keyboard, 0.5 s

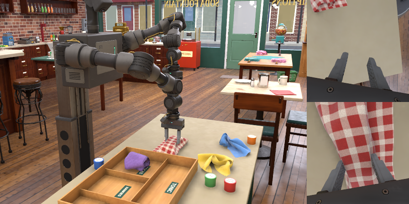R 97 608 1461, 0 100 0, -92 0 39, 52. L 114 407 1731, -1 100 1, -60 -1 80, 40. Base. Camera 657, 0 26 96, 100 0 0

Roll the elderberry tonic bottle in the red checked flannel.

R> r6 k2 l4 x10
